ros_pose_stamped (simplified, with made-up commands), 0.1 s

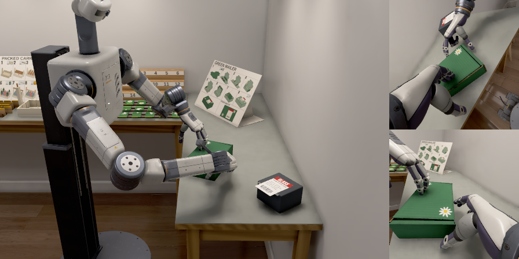R 548 -8 841, -36 44 -82, 53 82 21, 96, tips 15 -12 123, 24 106 124, 7 107 125, -10 40 67, -22 39 59. L 418 100 889, -11 3 -99, -95 29 11, 84, tips 15 3 124, 21 -97 126, 4 -96 125, -13 -96 122, -27 -94 107. Base. Camera 711 -1307 1594, -18 90 -40, 98 19 0
right_pose: {position: {x: 0.5477, y: -0.0077, z: 0.8407}, orientation: {x: -0.240, y: -0.924, z: -0.174, w: 0.243}}
right_gripper: {position: 0.0960}
right_thumb: {thumb_x: 0.0149, thumb_y: -0.0121, thumb_z: 0.1230}
right_index: {index_x: 0.0237, index_y: 0.1057, index_z: 0.1239}
right_middle: {middle_x: 0.0065, middle_y: 0.1065, middle_z: 0.1254}
right_ring: {ring_x: -0.0100, ring_y: 0.0402, ring_z: 0.0665}
right_little: {little_x: -0.0216, little_y: 0.0391, little_z: 0.0594}
left_pose: {position: {x: 0.4182, y: 0.0999, z: 0.8894}, orientation: {x: 0.595, y: -0.802, z: -0.045, w: 0.035}}
left_gripper: {position: 0.0838}
left_thumb: {thumb_x: 0.0150, thumb_y: 0.0025, thumb_z: 0.1240}
left_index: {index_x: 0.0212, index_y: -0.0967, index_z: 0.1259}
left_middle: {middle_x: 0.0039, middle_y: -0.0958, middle_z: 0.1251}
left_ring: {ring_x: -0.0126, ring_y: -0.0963, ring_z: 0.1219}
left_little: {little_x: -0.0272, little_y: -0.0941, little_z: 0.1073}
base: {forward: 0.0000, left: 0.0000, turn_left: 0.000}

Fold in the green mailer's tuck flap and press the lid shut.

right_pose: {position: {x: 0.5477, y: -0.0074, z: 0.8405}, orientation: {x: -0.240, y: -0.924, z: -0.174, w: 0.243}}
right_thumb: {thumb_x: 0.0149, thumb_y: -0.0122, thumb_z: 0.1234}
right_middle: {middle_x: 0.0066, middle_y: 0.1063, middle_z: 0.1255}
right_ring: {ring_x: -0.0099, ring_y: 0.0403, ring_z: 0.0662}
right_little: {little_x: -0.0211, little_y: 0.0393, little_z: 0.0598}
left_pose: {position: {x: 0.4179, y: 0.1000, z: 0.8824}, orientation: {x: 0.595, y: -0.801, z: -0.052, w: 0.041}}
left_gripper: {position: 0.0831}
left_index: {index_x: 0.0215, index_y: -0.0963, index_z: 0.1252}
left_middle: {middle_x: 0.0037, middle_y: -0.0945, middle_z: 0.1252}
left_ring: {ring_x: -0.0126, ring_y: -0.0963, ring_z: 0.1217}
left_little: {little_x: -0.0279, little_y: -0.0974, little_z: 0.1056}
base: {forward: 0.0001, left: 0.0000, turn_left: 0.000}
